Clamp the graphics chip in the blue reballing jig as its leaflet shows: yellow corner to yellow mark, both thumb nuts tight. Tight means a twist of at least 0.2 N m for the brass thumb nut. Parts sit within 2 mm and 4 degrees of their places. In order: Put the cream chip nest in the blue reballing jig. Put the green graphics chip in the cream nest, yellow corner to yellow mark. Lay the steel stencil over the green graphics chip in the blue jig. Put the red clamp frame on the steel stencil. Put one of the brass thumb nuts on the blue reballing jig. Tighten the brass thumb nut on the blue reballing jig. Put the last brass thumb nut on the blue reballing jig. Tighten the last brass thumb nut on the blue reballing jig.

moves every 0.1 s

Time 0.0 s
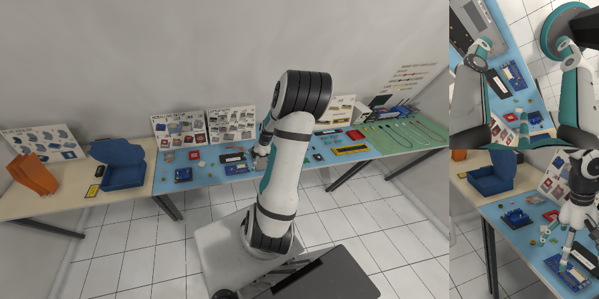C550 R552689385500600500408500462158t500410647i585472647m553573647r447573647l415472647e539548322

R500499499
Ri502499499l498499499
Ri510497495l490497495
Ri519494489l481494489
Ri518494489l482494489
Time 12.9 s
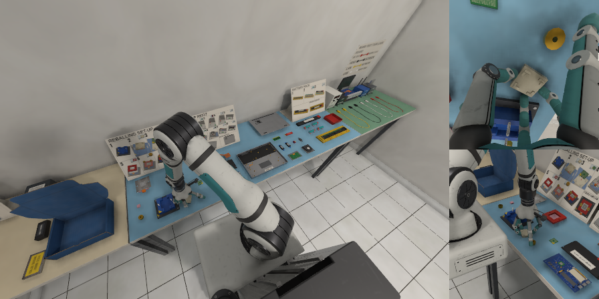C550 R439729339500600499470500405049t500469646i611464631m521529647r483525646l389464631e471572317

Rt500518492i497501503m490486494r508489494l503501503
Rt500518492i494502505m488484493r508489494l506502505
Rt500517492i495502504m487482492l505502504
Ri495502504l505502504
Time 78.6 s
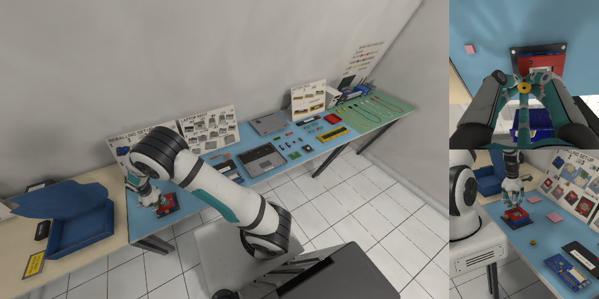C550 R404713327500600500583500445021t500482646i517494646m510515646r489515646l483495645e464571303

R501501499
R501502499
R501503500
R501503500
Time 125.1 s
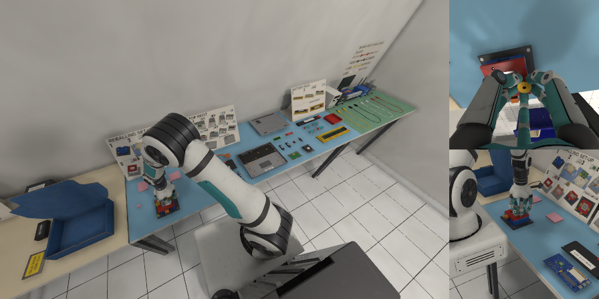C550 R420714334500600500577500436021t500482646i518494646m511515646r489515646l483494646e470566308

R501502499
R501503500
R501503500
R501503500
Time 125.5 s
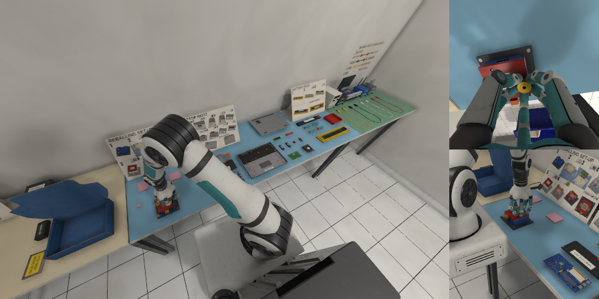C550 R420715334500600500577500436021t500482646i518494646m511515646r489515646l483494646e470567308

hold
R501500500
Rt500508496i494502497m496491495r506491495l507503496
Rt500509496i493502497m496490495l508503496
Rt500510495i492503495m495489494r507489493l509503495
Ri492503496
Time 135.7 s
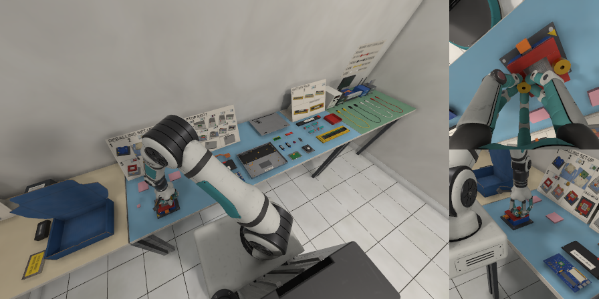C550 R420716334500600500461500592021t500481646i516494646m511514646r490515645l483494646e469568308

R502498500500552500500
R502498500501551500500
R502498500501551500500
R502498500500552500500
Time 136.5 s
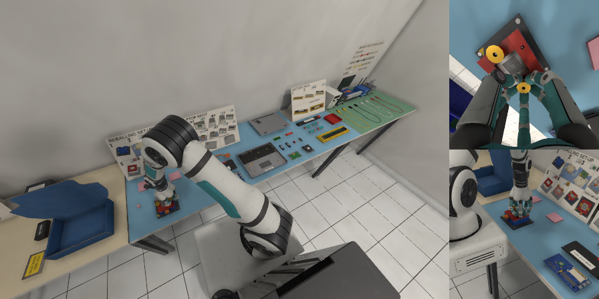C550 R420716334500600499593500536021t500481646i516494645m510514645r489515645l482494646e469568309

R502498499501551500500
R502498499501545500500
R501498499500536500500
R501498499500522500500
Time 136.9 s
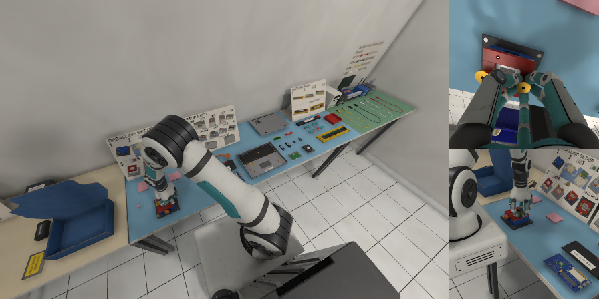C550 R420716334500600500597500475021t500481646i516495646m511514646r489515646l482494646e469568308

hold
hold
hold
hold
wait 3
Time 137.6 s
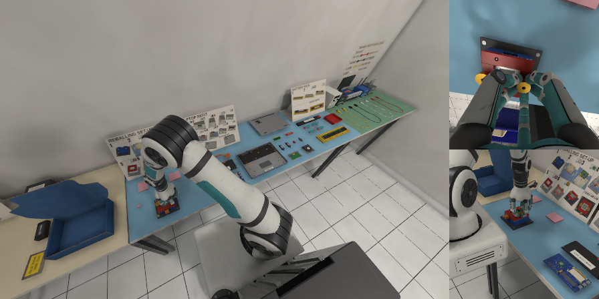C550 R420716334500600500596500472021t500481646i516495646m511514646r489515646l482494646e469568308

R501497499500498500500t500506497i494503496m497494496r502494497l506502497
R501497499500496500500t500501499i499501499m499498499r501498499l501500499
R501498499500490500500t500499500i501500500m500501500r500501500l499500500
R501498499500482500500
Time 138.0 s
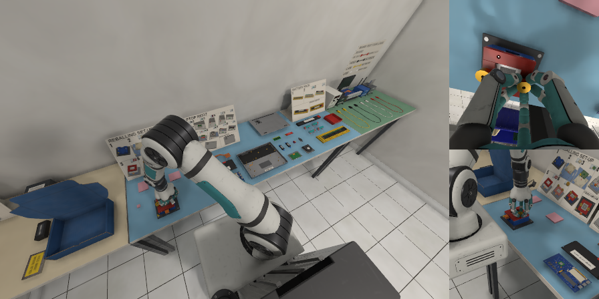C550 R420716334501600500599499484024t500480646i518495647m511516646r489516646l481493646e469568308

R501498499500468500500t500499500i500499500m501500500r499501500l499500500
R501498500500455501500t500499500i500499500m501500500r499501500l499500500
R501499500500449500500t500497500i502498500m502502500r498503500l497500500
R501499499500448500500i502498499
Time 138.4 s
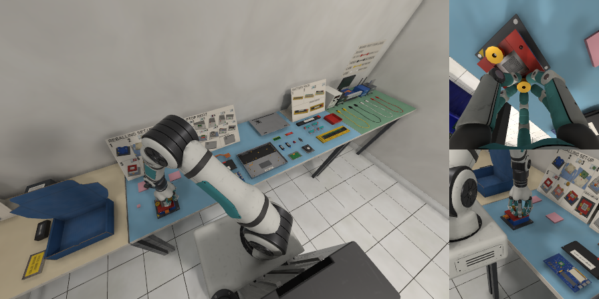C550 R420716334500600500591500541026t500479646i519494647m512517646r487517646l480493646e469568308

R501499499499448500500
R502499500500448500500t500499500i503499500m501501500r499501500
R502499500500449500500t500499500m501501500l499500500
R501499499500449500500m501501500
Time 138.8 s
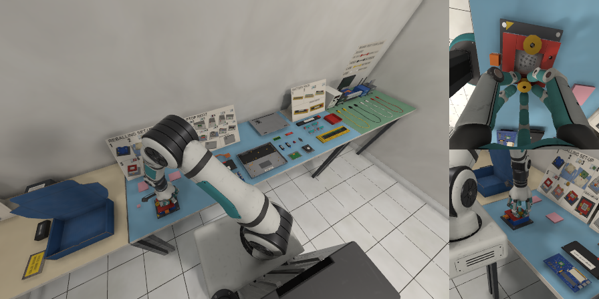C550 R420716334500600500524500597031t500476646i522492646m514519646r486519646l478493646e469568308

R501499500500448500500r499501500
R501499500500448500500i501500500l499500500
R501499500500448500500
R501499499500448500500
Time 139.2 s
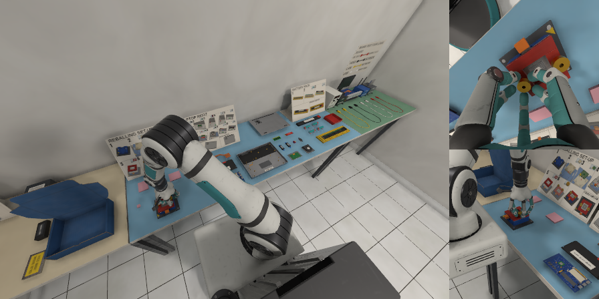C550 R420716334500600500447500585032t500476646i523492646m514519646r486520646l477493646e469568308

R501499499500448500500
R501499500500448500500
R502499500500449500500
R502499499500449500500
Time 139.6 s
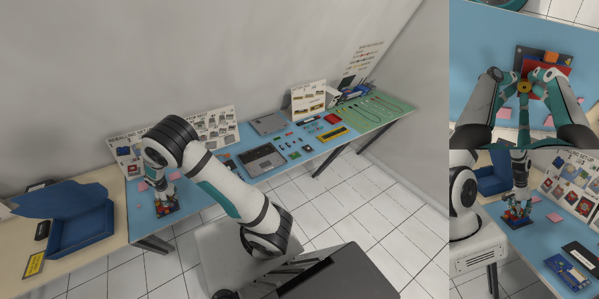C550 R420716334500600500402500521032t500476646i523492646m514519646r485520646l477493646e469568308

R501498499500448500500
R501498500500448500500
R501499500500448500500
R501499499500448500500
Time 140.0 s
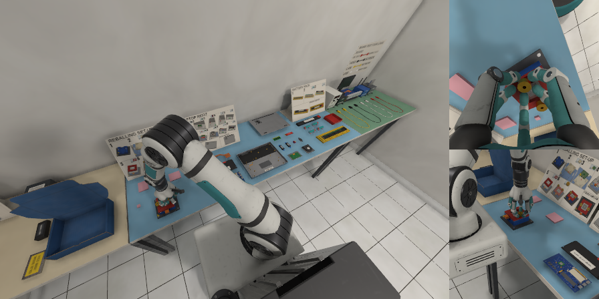C550 R420716334500600500417500444032t500476646i523492646m514519646r485520646l477493646e469567308

R501499499500448500500
R501499500500449500500
R501499500500449500500
R501499499500448500500
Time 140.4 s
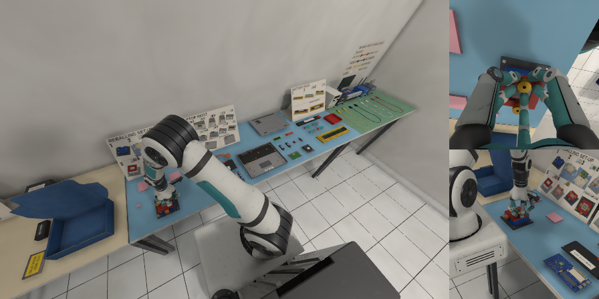C550 R420716334500600500482500402032t500476646i523492646m514519646r485520646l477493646e469568308

R501499499500448500500
R501499499500448500500
R502499500500449501500
R502499500500455501500
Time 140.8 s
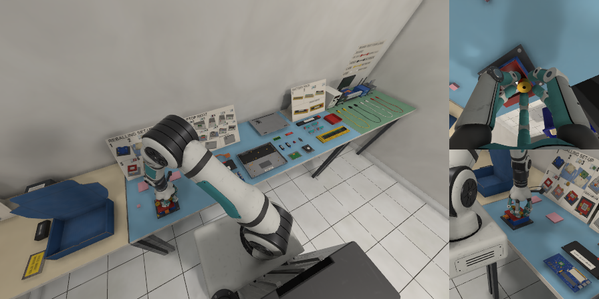C550 R420716334500600500556500417032t500476646i523492646m514519646r485520646l477493646e469568308

R501499500500465500500
R501499499500479500500
R501499499500492500500
hold
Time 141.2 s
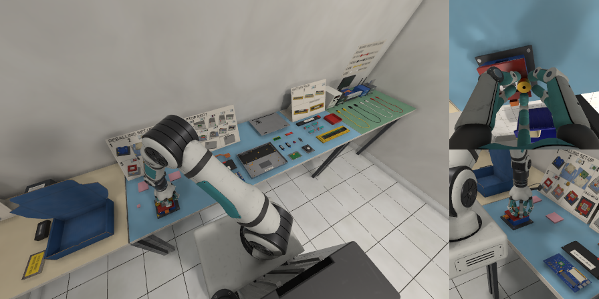C550 R420716334500600500576499436032t500476646i523492646m514519646r485520646l477493646e469568308

hold
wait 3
R502499500
hold
R501499500
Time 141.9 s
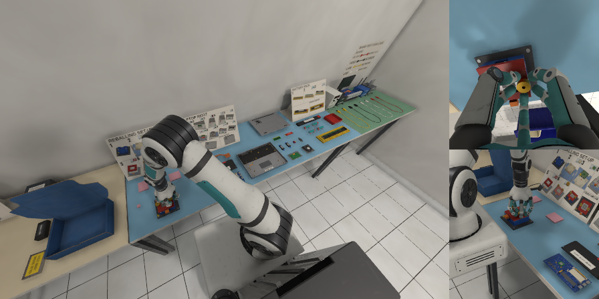C550 R420716334501600500576499435032t500476646i523492646m514519646r485520646l477493646e469568308

hold
hold
R501499499500502500500t500501500i498501500m499499500r501499500l501500500
R501499499500504500500t500504500i496502500m497496500r502497500l504501500
R501499499500510501500
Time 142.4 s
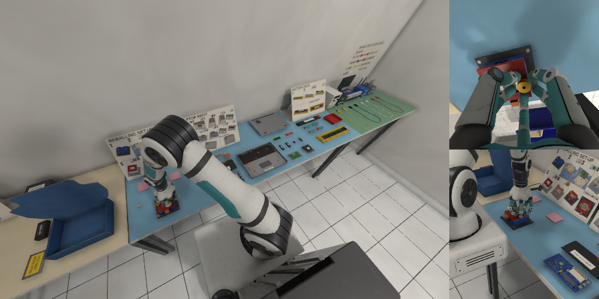C550 R420716334501600500574499433030t500477646i522493647m513518646r486519646l478493646e469568308

R501499499500518501500t500504500i495501500m497496500r502497500l504501500
R501499500500532500500t500504500i495501500m497496500r503497500l504501500
R501499500500545500500t500504500m499500500r503497500l504501500
R501500499500550500500t500499500i500501500m500500499r503497500
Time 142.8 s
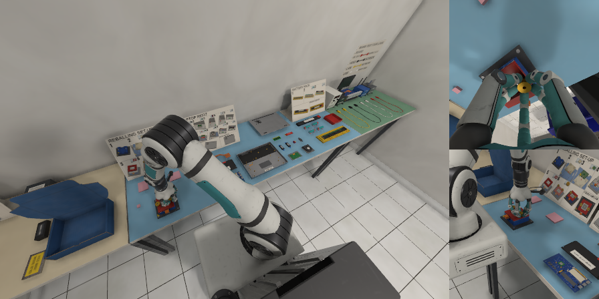C550 R420716334500600500535500406023t500481647i518493647m512516648r489517647l482494647e469568308

R501500499500552500500t500503498i495503497m496495497r501496498l504501498
R501500499500552500500t500506496i491504494m493490494r503492495l507502495
R502499500500552500500t500509496i487506493m491488493r505490494l510503494
R501499500500552500500m492490494
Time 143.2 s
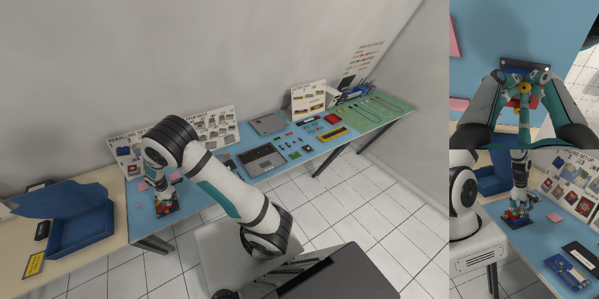C550 R420716334500600500457500410021t500481646i517493646m511515646r490515646l483495646e469568308

R501499500500552500500t500508496m493490494
R501498500500552500500m494490494
R501499499500551501500
R501499500500551501500
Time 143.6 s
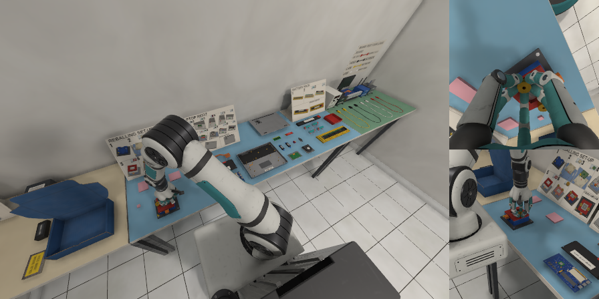C550 R420717334499600500406499467021t500482646i516494646m510515646r490515646l483495646e469568308

R501499500500551500500
R501499500500550500500i489506494r504490494
R501499500500549500500
R501499500500549500500
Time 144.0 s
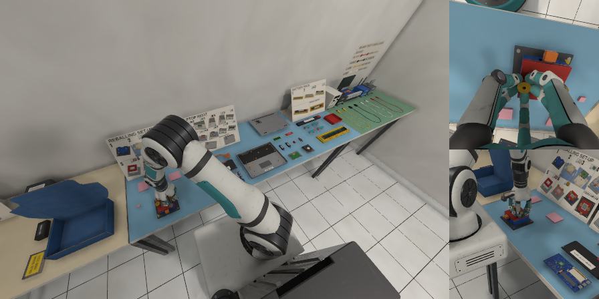C550 R420717334500600500410500543021t500482646i516494646m510514646r490515646l483495646e469568308

R501499500500550501500
R501499500500552501500m495489495r504490495
R501499500500552500500
R501499500500552500500
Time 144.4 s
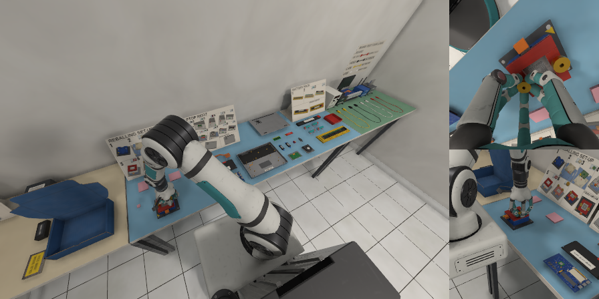C550 R420717334500600501466499594021t500481646i516494646m511514646r489515646l483494646e469568308

R501499500500552501500
R501499500500552501500
R501499500500552500500
R501499499500551500500
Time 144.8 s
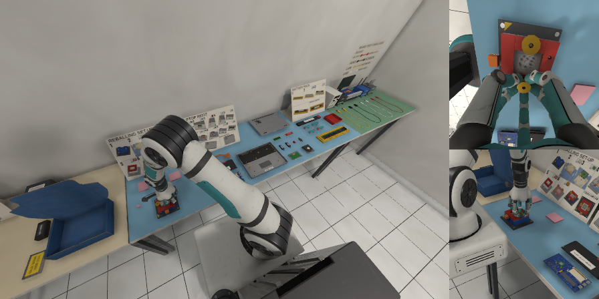C550 R420717334500600501535500594021t500481646i516493646m511514647r489515646l483494646e469568308

R501499499500551501500
R501499500500552501500
R501499500499552500500
R501499499499552500500
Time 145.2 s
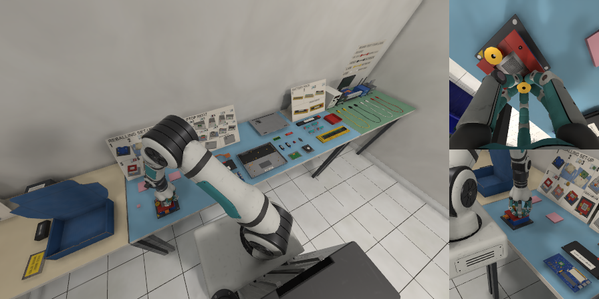C550 R420717334500600500595500531021t500482646i516494646m511514647r489515646l483495646e469568309

R501499499500547500500
R501499499500537500500
R501499499500524500500i490507494m496489494r504489495l510502495
R501499500500511500500
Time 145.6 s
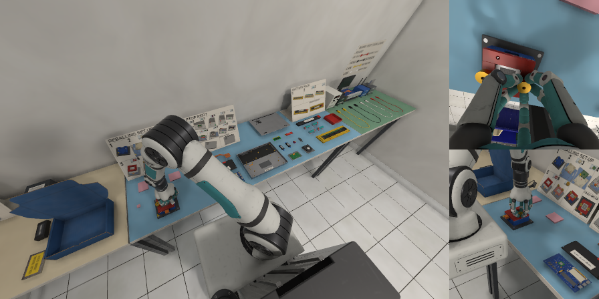C550 R420717334500600500597500475021t500482646i516494646m511514647r489515646l483494646e469568308

Rt500507496i491507494m497491495r502491495l508502495
Rt500506497i493506495m498492496r501492496l507501496
Rl507501497
R501499499500499501500t500503499i496503498m499496498r501496498l503501499
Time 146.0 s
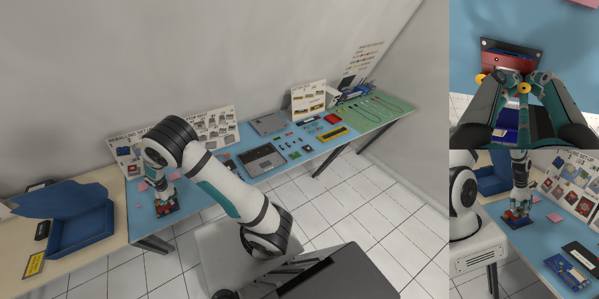C550 R420717334500600500596500472021t500482646i516494646m511514647r488515646l483494646e469568309

R501499499500497501500t500500501i500500501m500499500r501500500l501500500
R501499499501492500500t500499500m501500500r500501500l499500500
R501499499501487500500i500499500m501500500
R501499500500476500500t500499499i501500499m501500500r499501500l499500500
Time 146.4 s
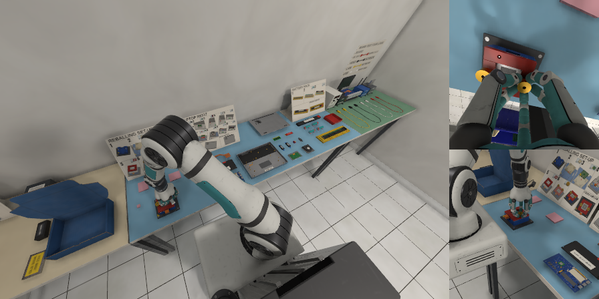C550 R420717334500600501599500484024t500480647i518494648m511516647r488516646l482494646e469568308

R501499500500460500500i501499499l499500500
R501499500500451500500t500497500i503499499m502502499r498503500l496499500
R502499499500449500500
R502499499500448500500
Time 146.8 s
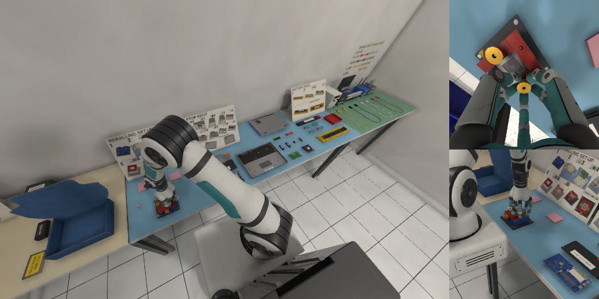C550 R420717334500600500586500550029t500478646i520493646m513517646r486518646l479493646e469568308

R501499500500448500500t500499500i503499500m502502500
R501499500500448500500t500499500
R501499499500448500500
R501499499500449500500
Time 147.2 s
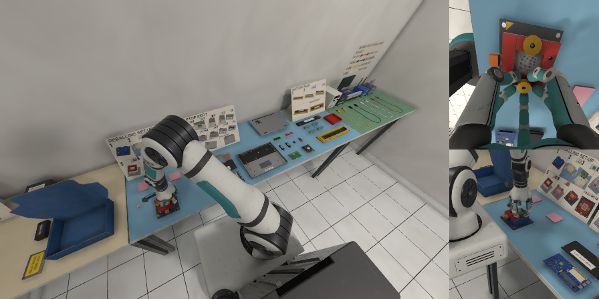C550 R420717334500600500523500597032t500476646i523492646m514519646r486519646l478492646e469568308

R501499500500449500500l499500500
R501499500500448500500
R501499500500448500500
R502499499501448500500
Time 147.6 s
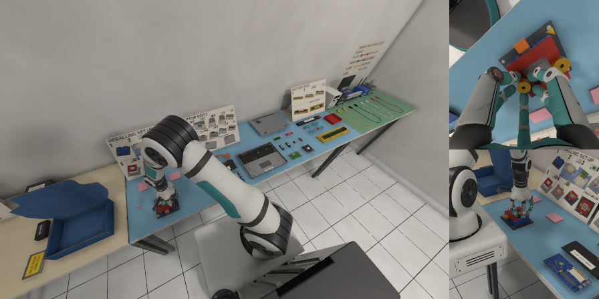C550 R420717334500600500447500585032t500476646i523492646m515519646r486519646l477492646e469568309

R502499499501448500500
R501499499500449500500
R501499500500449500500
R501499500500448500500
